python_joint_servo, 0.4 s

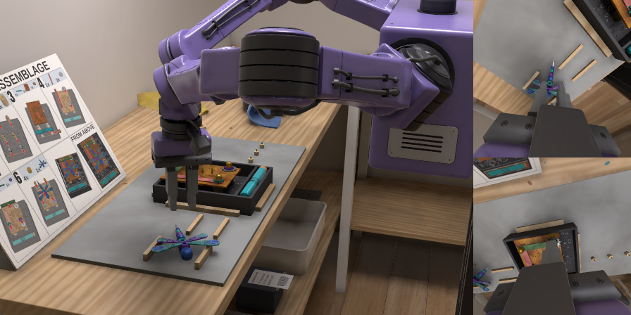R joints 113 4 54 78 -36 -76 80, 524 11 81, 1 0 -100, 1 -100 0, 0. L joints 126 61 46 121 -57 -86 19, 427 258 89, 0 1 -100, -85 -53 -1, 22. Torso joints 684. Base. Camera 10 1278 597, 28 -89 -36, -95 -30 1
right.servo_j([1.968, 0.063, 0.944, 1.353, -0.632, -1.332, 1.397])
right.gripper.move(0.000)
left.servo_j([2.199, 1.073, 0.804, 2.113, -0.989, -1.499, 0.328])
left.gripper.move(0.022)
torso.move(0.684)
base.move(0.000, 0.000, 0.000)

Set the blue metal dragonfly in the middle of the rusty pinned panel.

right.servo_j([2.046, 0.134, 0.941, 1.458, -0.606, -1.338, 1.400])
left.servo_j([2.113, 1.054, 0.779, 2.091, -1.097, -1.389, 0.299])
